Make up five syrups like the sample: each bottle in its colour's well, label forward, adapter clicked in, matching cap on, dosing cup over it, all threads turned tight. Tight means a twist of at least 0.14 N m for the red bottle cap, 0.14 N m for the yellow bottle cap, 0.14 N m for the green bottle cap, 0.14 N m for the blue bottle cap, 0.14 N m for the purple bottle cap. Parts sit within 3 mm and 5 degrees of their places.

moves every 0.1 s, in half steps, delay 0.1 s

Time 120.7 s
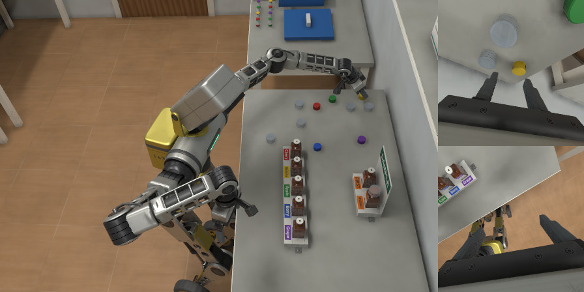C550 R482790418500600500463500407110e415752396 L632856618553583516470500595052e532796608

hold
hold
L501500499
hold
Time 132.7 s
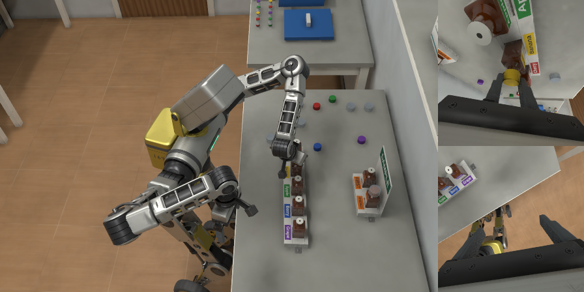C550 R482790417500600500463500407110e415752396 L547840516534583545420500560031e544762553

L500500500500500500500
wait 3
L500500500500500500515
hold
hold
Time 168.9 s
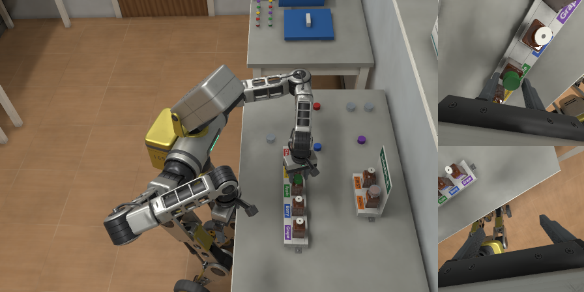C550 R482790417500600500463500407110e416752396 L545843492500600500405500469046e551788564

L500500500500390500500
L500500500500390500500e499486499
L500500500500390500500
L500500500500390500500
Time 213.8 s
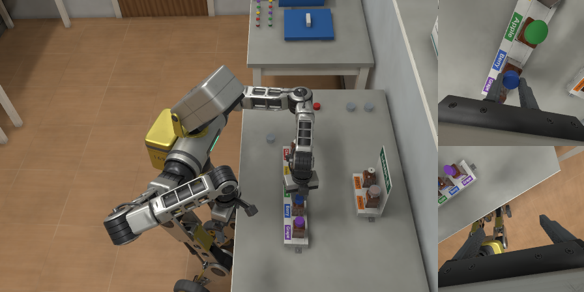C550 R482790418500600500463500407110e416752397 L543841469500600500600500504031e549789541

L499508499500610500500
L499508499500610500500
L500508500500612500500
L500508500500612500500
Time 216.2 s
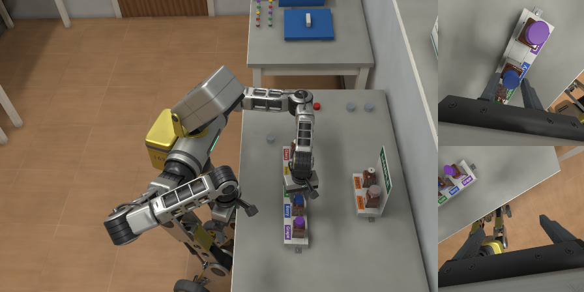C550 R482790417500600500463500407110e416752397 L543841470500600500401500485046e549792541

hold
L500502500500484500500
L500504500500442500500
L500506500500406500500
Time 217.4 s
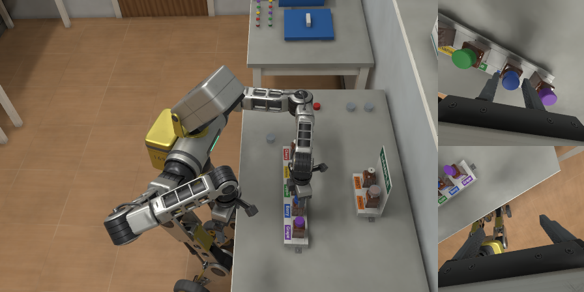C550 R482790417500600500463500407110e416752397 L543842469500600500537500407046e549792541

L500500500500390500500
L500500500500390500500
L500500500500390500500
L500500500500390500500
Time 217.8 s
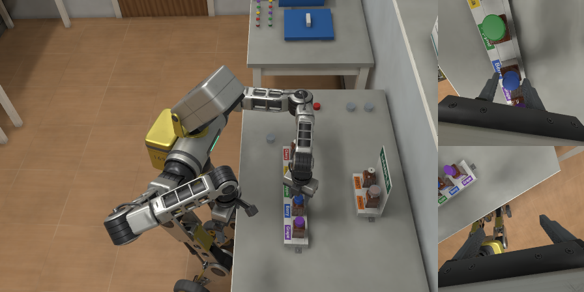C550 R482790417500600500463500407110e416752397 L543842469500600500593500463046e549792541

L500500500500390500500
L500500500501390499500
L500500500501390499500
L500500500499406499500
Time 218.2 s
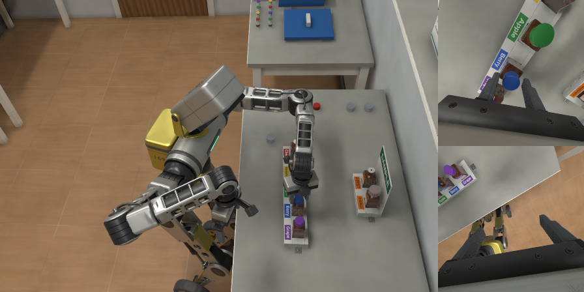C550 R482790417500600500463500407110e416752397 L543842469500600501594500533046e549791541

L500500500499448499500
L500500500500484500460
L500500500500500500460
L500500500500502500465
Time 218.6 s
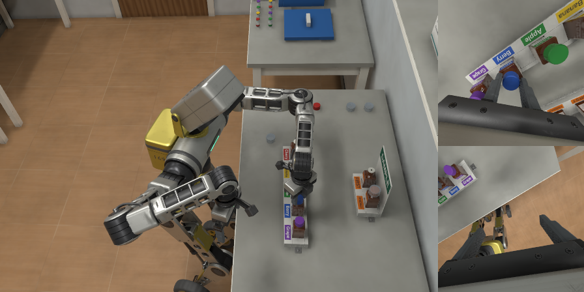C550 R482790417500600500463500407110e416752397 L543842470500600500578500562031e549791541

hold
L500500500500516500500
L500500500500558500500
L500500500500594500500
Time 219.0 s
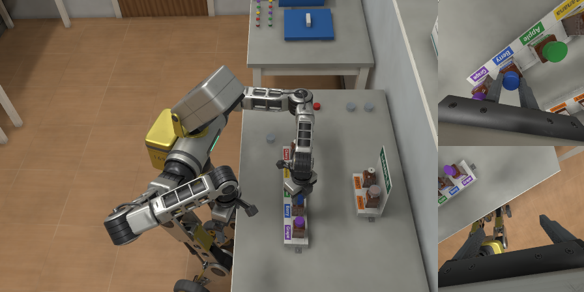C550 R482790417500600500463500407110e416752397 L543842470500600500584500554031e549791541

L501500499500608500500
L501500499500610500500
L500500500500610500500
L500500500500610500500
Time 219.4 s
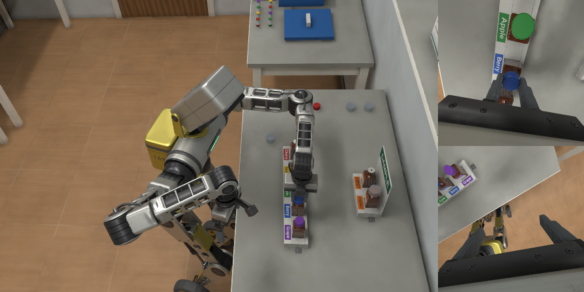C550 R482790417500600500463500407110e416752397 L543842470500600500595500468031e549792541

L500500500500610500500
L500500500500610500500
L500500500500610500500
L500500500500612500500
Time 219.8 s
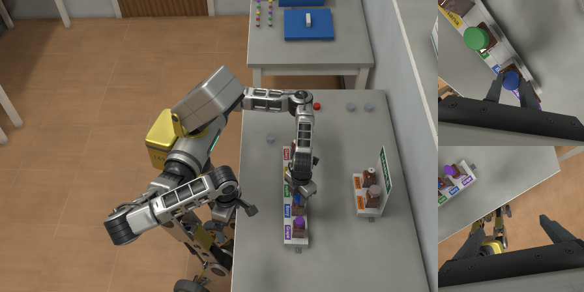C550 R482790417500600500463500407110e416752397 L543842470500600500542500409031e549793541

L501500499500612500500
L501500499500610500500
L500500500500610500500
L500500500500610500500
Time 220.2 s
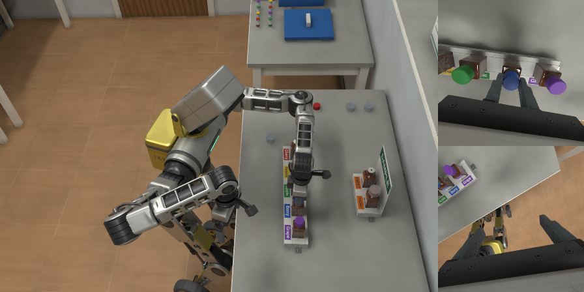C550 R482790417500600500463500407110e416752397 L543843470500600500463500407031e549793541

L500500500500610500500
L500500500500610500500
L500500500500610500500
L500500500500594500500
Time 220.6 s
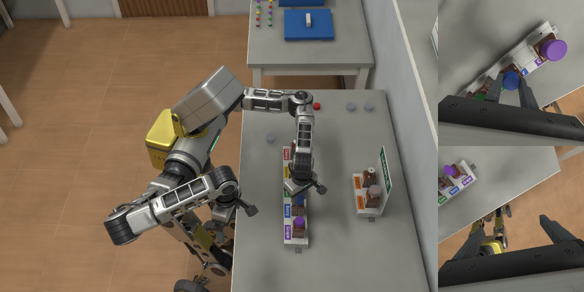C550 R482790417500600500463500407110e416752397 L543843470500600500411500454031e549793541

L501500499500552500500
hold
hold
L500500500499500499515
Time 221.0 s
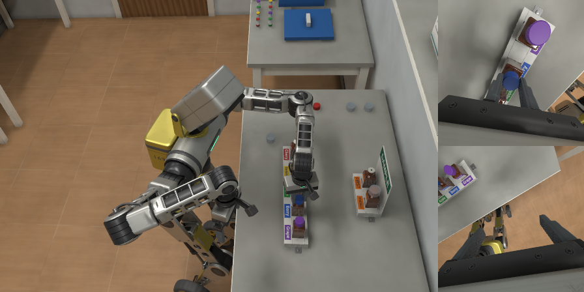C550 R482790417500600500463500407110e416752397 L543843469500600500401500486031e549793541

hold
hold
hold
L500500500500496500500
L500500500500464500500
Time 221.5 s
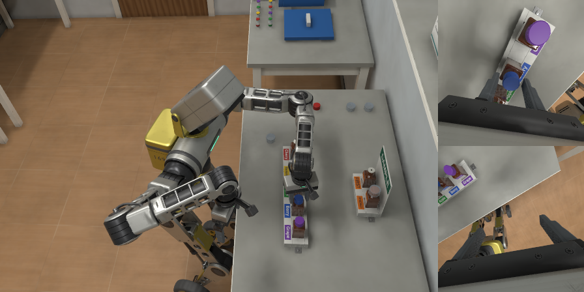C550 R482790417500600500463500407110e416752397 L543843469500600500401500485046e549793541

L500500500500422500500
L500500500500396500500
L500500500500390500500e500494500
L500500500500390500500
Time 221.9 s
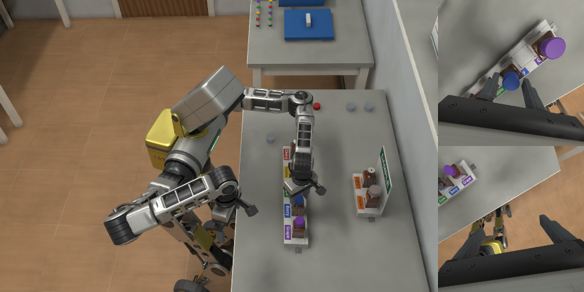C550 R482790417500600500463500407110e416752397 L543843469500600500419500441046e549793541

L500500500500390500500
L500502500500390500500
L500500500500390500500
L500500500500390500500
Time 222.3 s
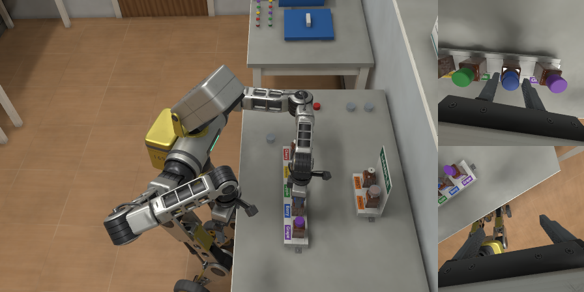C550 R482790417500600500463500407110e416752396 L543843469500600500497500400046e549793541

L500500500500390500500
L500500500500390500500
L500500500500390500500
L500500500500390500500e500490503
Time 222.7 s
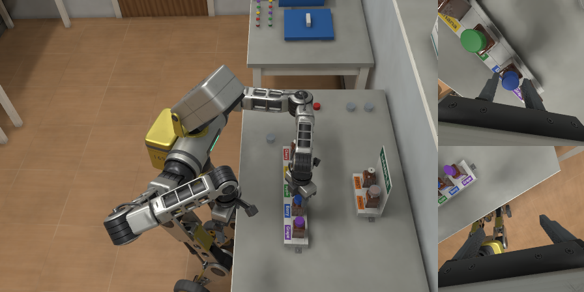C550 R482790417500600500463500407110e416752396 L543843469500600500571500429046e549792541

L500500500500390500500
L500498500499390499500
L500500500500390500500
L500500500500390500500
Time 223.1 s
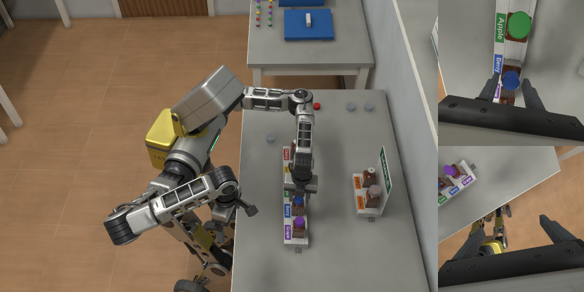C550 R482790417500600500463500407110e416752396 L543843469500600500600500503046e549791541

L500500500500392500500
L500500500500426500500
L500500500500470500460
L500500500500494500460
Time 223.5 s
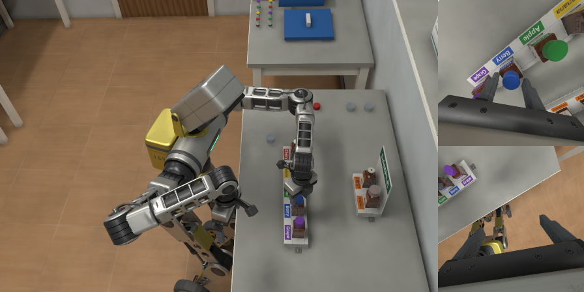C550 R482790417500600500463500407110e416752397 L543843469500600500579500562045e549791541

L500500500500500500468
hold
L500500500500504500500
L500500500500536500500
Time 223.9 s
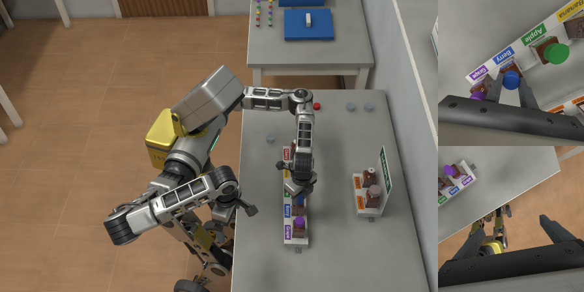C550 R482790417500600500463500407110e416752397 L543843469500600500578500562031e549791541

L500500500500578500500
L500500500500600500500
L500500500500606500500
L500500500500608500500
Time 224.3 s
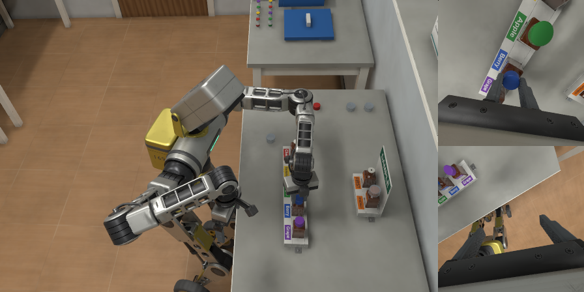C550 R482790417500600500463500407110e416752397 L543843469500600500599500510031e549791541

L500500500500608500500
L500500500500606500500
L500502500500606500500
L500502500500608500500
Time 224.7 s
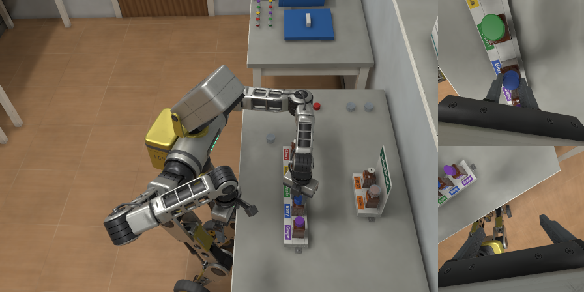C550 R482790417500600500463500407110e416752397 L542843469500600500577500436031e549792541

L500502500500608500500
L501502499500606500500
L501502499500606500500
L501502499500608500500
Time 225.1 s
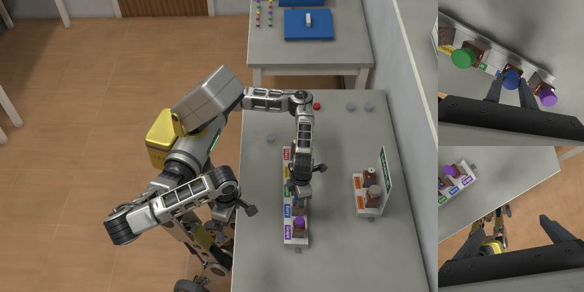C550 R482790418500600500463500407110e416752397 L542843469500600501509501400031e549792541

L501502499500608500500
L501502499500606500500
L501502499499606499500
L501502499497608500500
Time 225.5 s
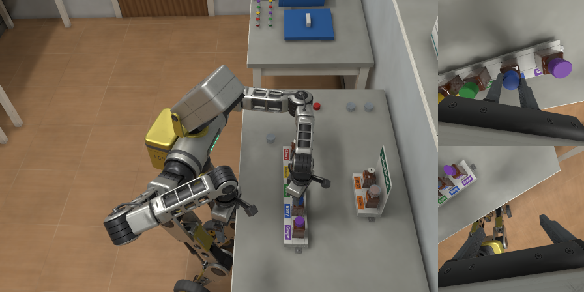C550 R482790418500600500463500407110e416752396 L542843470500600501429501430031e549793541

L501502499499606501500
L501502499500582500500
L500502500500552500500
L500500500500526500500
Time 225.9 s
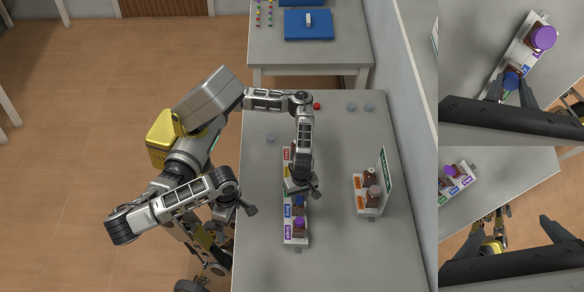C550 R482790417500600500463500407110e416752396 L543843469500600500402500481031e549793541

L500500503500512500500
hold
hold
L500500500501502499515
hold
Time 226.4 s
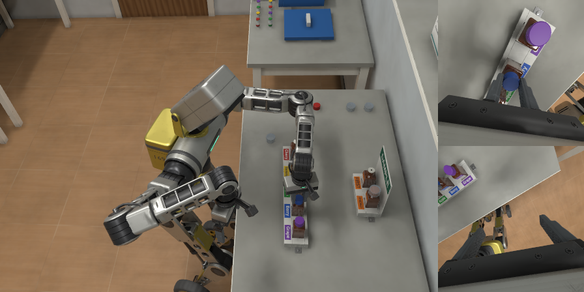C550 R482790417500600500463500407110e416752396 L543843469500600500401500485031e549793541

hold
hold
hold
hold
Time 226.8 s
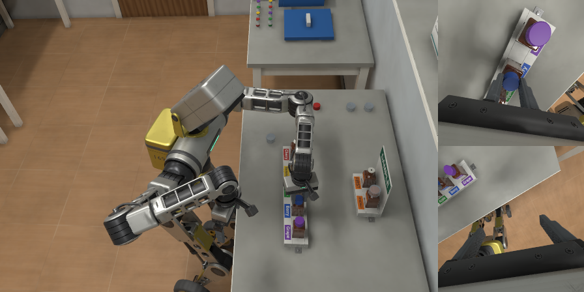C550 R482790417500600500463500407110e416752397 L543843469500600500401500485046e549793541

hold
hold
L500472506500496500500
L503444517500490500500
